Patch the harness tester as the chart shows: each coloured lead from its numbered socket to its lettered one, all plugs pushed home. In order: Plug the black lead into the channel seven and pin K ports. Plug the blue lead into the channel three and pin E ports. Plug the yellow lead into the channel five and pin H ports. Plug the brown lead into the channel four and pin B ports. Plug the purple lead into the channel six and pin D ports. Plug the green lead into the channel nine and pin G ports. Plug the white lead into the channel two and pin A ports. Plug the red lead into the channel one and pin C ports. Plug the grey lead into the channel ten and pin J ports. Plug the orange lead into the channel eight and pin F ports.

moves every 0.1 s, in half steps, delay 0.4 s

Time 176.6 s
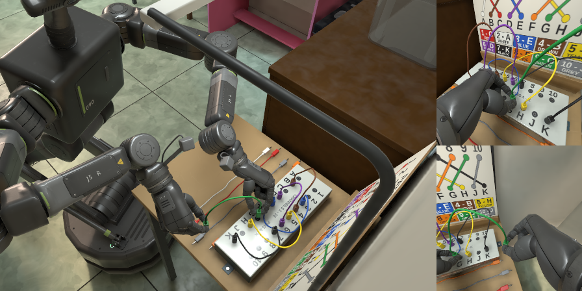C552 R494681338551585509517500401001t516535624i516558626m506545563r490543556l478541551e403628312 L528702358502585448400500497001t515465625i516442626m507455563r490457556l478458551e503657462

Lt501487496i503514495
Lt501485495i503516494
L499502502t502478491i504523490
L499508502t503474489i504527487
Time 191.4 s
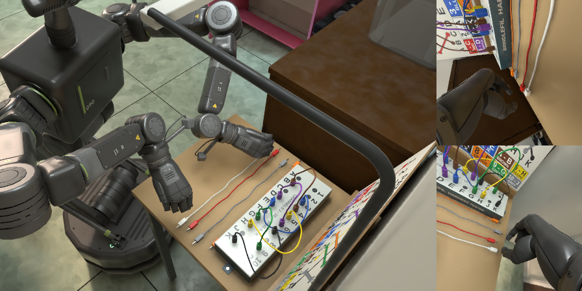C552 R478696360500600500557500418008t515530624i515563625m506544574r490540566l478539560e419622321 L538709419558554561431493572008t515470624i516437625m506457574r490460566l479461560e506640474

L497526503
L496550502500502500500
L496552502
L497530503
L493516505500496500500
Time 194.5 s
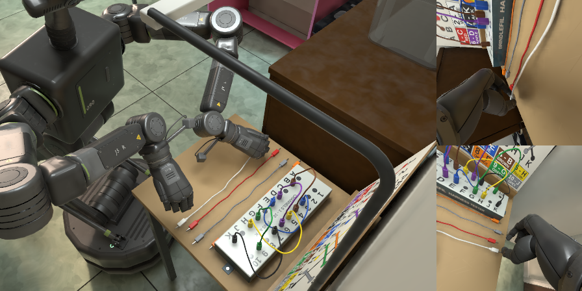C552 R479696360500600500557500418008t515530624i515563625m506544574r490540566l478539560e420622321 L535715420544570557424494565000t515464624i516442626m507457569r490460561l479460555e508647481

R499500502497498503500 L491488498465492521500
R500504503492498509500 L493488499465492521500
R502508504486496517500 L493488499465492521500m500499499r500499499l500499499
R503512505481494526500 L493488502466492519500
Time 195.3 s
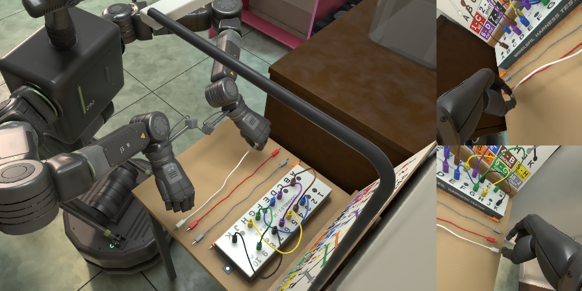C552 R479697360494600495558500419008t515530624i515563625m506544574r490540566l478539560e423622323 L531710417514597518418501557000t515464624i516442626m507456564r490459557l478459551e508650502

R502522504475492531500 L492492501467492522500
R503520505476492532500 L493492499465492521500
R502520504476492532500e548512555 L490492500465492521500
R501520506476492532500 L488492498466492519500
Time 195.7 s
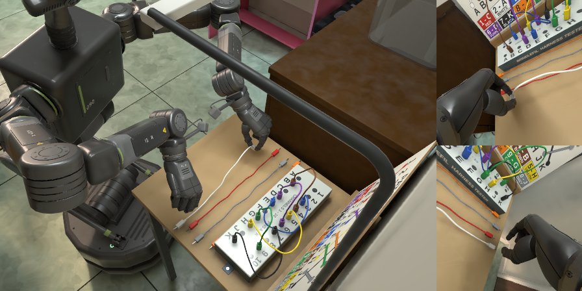C552 R479700361472594479563501422008t515530624i515563625m506544574r490540566l478539560e434621332 L529709416499600494415502552001t515464624i516442626m507455563r490458556l478458550e506653511

R499520504475492531500 L491492498470492517500
R500520503478492531500 L494492498476494514500
R500520503480494528500 L496496499485496509500
R499516502482494522500
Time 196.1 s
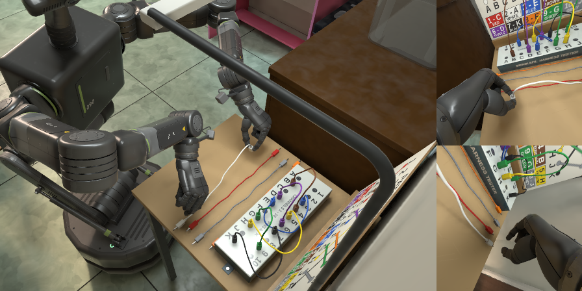C552 R479705361453580461567503426008t515530624i515563625m506544574r490540566l478539560e445624343 L527707415486594470412501547001t515464624i516442626m507455562r490457556l478458550e502658520

R497510500489496514500 L496496499497500500500
Lt502491498
R498498499 L497498500500500500500
hold
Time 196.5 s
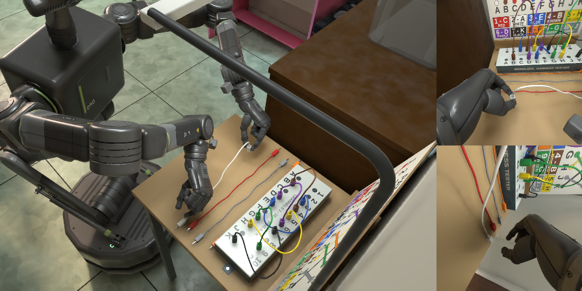C552 R479708361440560447569506428008t515530624i515563625m506544574r490540566l478539560e454629353 L526706415478586454409500542001t515464624i516442626m507455562r490457556l478458550e500662525

hold
hold
hold
R497498497 L495496496
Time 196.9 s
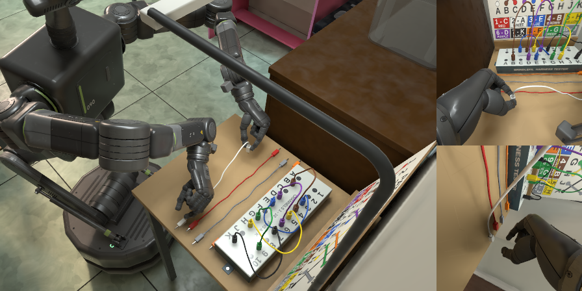C552 R479709361437553443570507429008t515530624i515563625m506544574r490540566l478539560e456632356 L525706415478585453409500542001t516464624i516442626m507455562r490457556l478458550e500662526

R495498496
hold
L498498499
hold
hold
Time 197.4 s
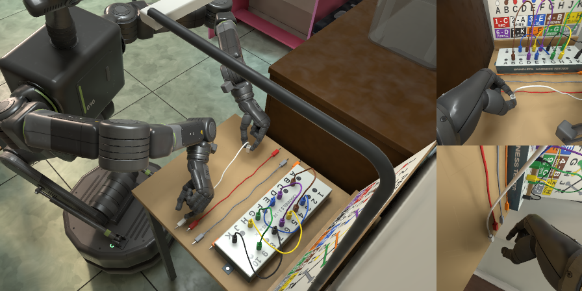C552 R479709361438554443570507429008t515530624i515563625m506544574r490540566l478539560e456631356 L525706414478585453409500542001t516464625i516442626m507455562r490457556l478458550e500662526

R495526496500496500500
R491550495500494500500
R491550495
R494532498500498500500e506516508
R492516504500498500500e505508509
R488508508500496500500
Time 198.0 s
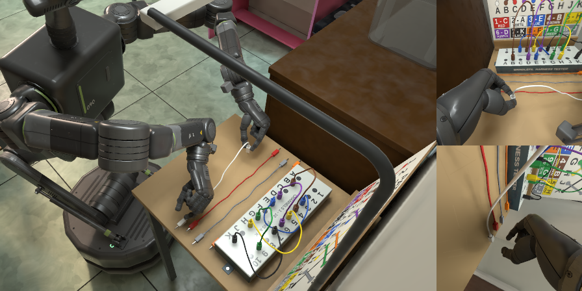C552 R479711361438554443571507430008t515530624i515563625m506544574r490540566l478539560e456632356 L525706414478585453409500542001t516464625i516442626m507455562r490457556l478458550e500662526

R487508510501496498500
R491508505501496498500
R495504503 Lt502490497
hold
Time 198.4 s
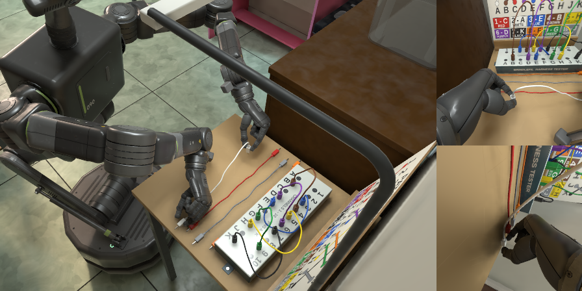C552 R477719360439553441572507431008t515530624i515563625m506544574r490540566l478539560e457637357 L525706414478585453409500542001t516464625i516442626m507455562r490457556l478458550e500662526

R497500500
hold
hold
R498500499500502500500t500504500i500496500
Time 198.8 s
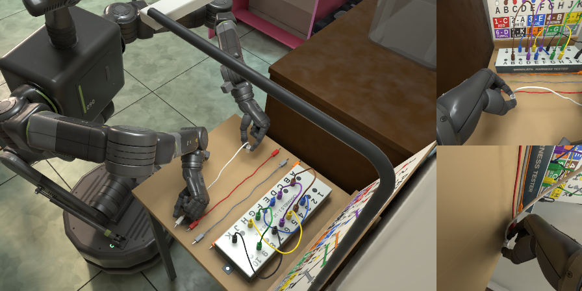C552 R476720362441554440574507433008t515530624i515563625m506544574r490540566l478539560e457638357 L525706414478585453409500542001t516464624i516442626m507455562r490457556l478458550e500662526

hold
R497500500502502501500t500504500i501495500
Rt500504500i501494500
Ri501493499
Rt500504500i501492499
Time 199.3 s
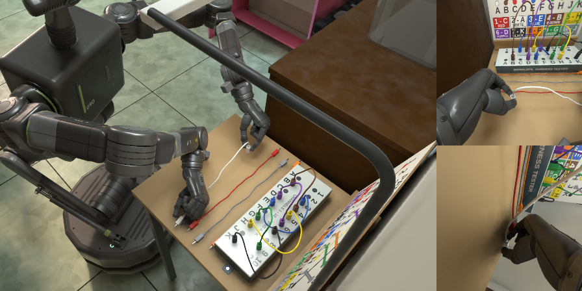C552 R476720362441554440574506433008t515531624i515563625m506544575r490540566l478539560e458638357 L525706414478585453409500542001t516464625i516442626m507455562r490457556l478458550e500662526

Rt500503499i501493498m500500499r500500499
R496500499t501511496i502486495m500500497r500500497l500500498
R497490500507500495500t502518492i504479491l501500497
R497478503512500489500t502519492m500500497r500500497 L498496499
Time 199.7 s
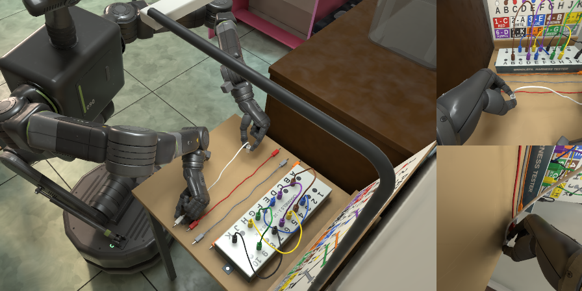C552 R476720362440554440573507432002t515535624i515561626m506544575r490540566l478539560e458638357 L525706414478585453409500542001t516464625i516442626m507455562r490457556l478458550e500662526

R503462505518502481500t502517494i503483493m500500497r500500497l501501497 L500492497500498500500
R511454506523504475500t501510497i501489496m500500497r500500497 L504488495500494500500
R522456505522510469500t501508498i501491497m500500497r500500497l500500498 L509482492500490500500
R532462502518514468500m500500497r500500497l500500498 L513478490500486500500e509488486
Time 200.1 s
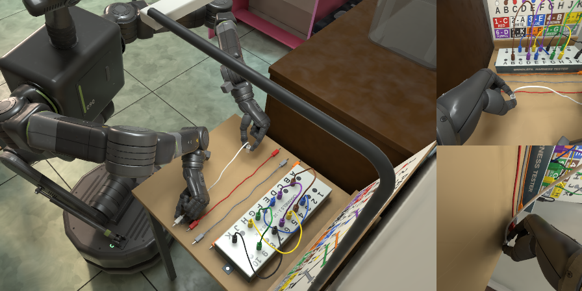C552 R476720362441555441574507433000t515536624i516558626m506544572r490540564l479540558e457637357 L525706414478585453409500542001t516464625i516442626m507455562r490457556l478458550e500662526

R537464502518516468500m500500497l500500498 L514476489500484500500
R540464502517516467500m500500497r500501497l500501498e481478482 L515476491501484498500
R540464502517516467500e481480482 L515474491501484498500
R539466503517516467500m500500497l500501498e484486485 L513474490500484500500
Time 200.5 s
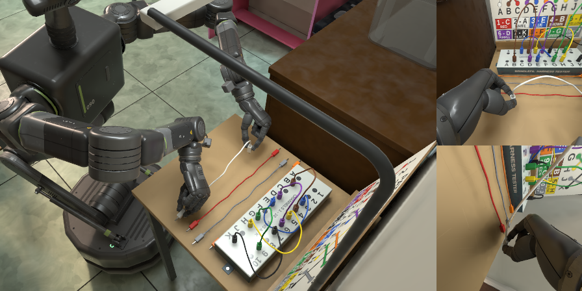C552 R479713364450572452572504431000t515536624i516558626m506544569r490540561l479540555e452630349 L527704414479585452408500539001t516464625i516442626m507455562r490457556l478458550e500661525

R539466503517514467500t502510497m500501498r499501499e484492482 L514476489500484500500
R540466502517514467500e486488486 L516474490500484500500
R539466503517516467500e486492486 L514474489500486500500
R536470503517516467500m500500499r500502499e487496484 L513476490500486500500
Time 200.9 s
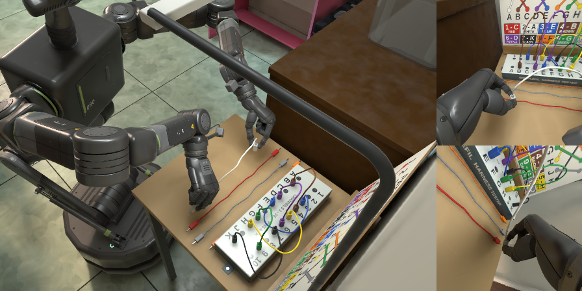C552 R487707365462585464565498424000t515535624i516558626m507544565r490541558l479541553e448626345 L530700412484585450405500530001t516464625i516442626m507455562r490457556l478458550e502659521

R539466503517516467500 L516474490501484498500
R537468502517516467500 L516474490501484498500
R537468502517516467500 L514476489500484500500
R536470503515516466500 L513476490500484500500
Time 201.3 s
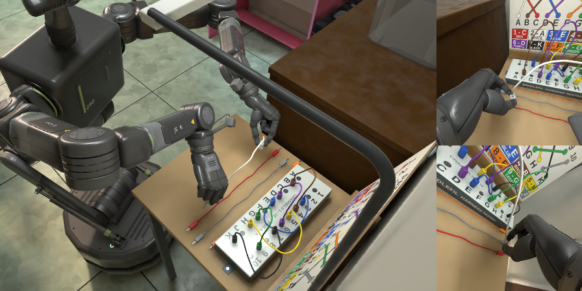C552 R497700366482596480554493416001t516536624i516558626m507545563r490541556l478542551e444624342 L534695410490585449402499518001t516464625i516442626m507455562r490457556l478458550e504657517

R537470505517514467500 L513476490500484500500
R537470505517514467500 L516474490500486500500
R539468503518516465500 L516474490501486498500
R537470505518516465500 L513474490501484498500
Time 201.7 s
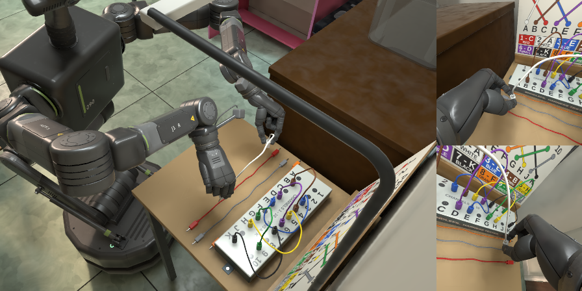C552 R506694367504600492542491410001t516536624i516558626m507545562r490543556l478542551e442623339 L538690407496585448400500507001t516464625i516442626m507455562r490457556l478458550e505655513

R537470505517516467500e501498498 L513476490500484500500i501509497
R535470505515516469500e500500503 L517476488498484499500
R530474504511512473500 L526482480500486500500
R520482504508508481500 L536492468500490500500
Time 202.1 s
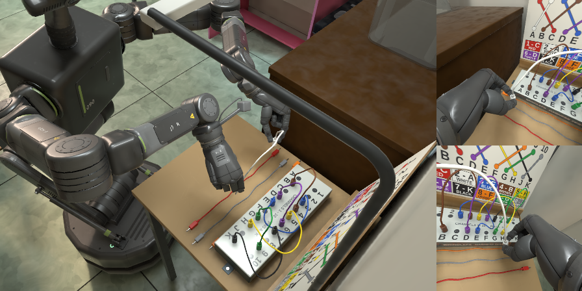C552 R515688368527596502530494405001t516536624i516558626m507545562r490543556l478542551e441624337 L542686405502585448400500496001t516464625i516442626m507455562r490457556l478458550e506653508

R510490500504504488500 L552506452e505498440
R502496501 L560524446e503506433
L549546452t502488495i502511496e501520442
L532564467t502486495i502513496e500534459
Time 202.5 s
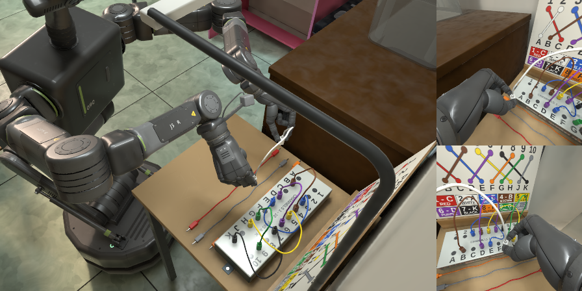C552 R524682370547588508519499402001t516536624i516558626m507545562r490543556l478542551e441624337 L546682403507585448401500485001t516464624i516441626m507455562r490457556l478458550e508651502

L518570484t501485494i502516494e499538476
L509562492t502483494i503518494e497534487
L503546497t501486495i503516494e498524493
L498528499t501492497i502510497
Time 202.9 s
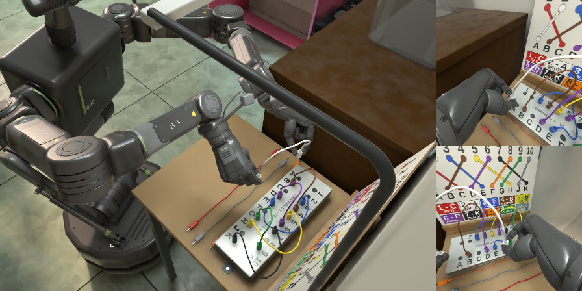C552 R526681370552585509517500402001t516536624i516558626m507545562r490543556l478542551e441625337 L557686393508586449401499483000t516463624i516441626m507455562r490457556l478458550e508652490

L497512500t500492497
Li501510497
hold
hold
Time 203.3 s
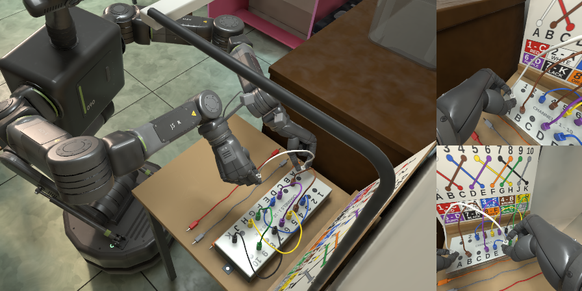C552 R525681370552585509517500402001t516536624i516558626m507545562r490543556l478542551e441625337 L560699390508585449401499483000t517462624i516441626m507455562r490457556l478458550e508659487

hold
hold
L499496502
hold
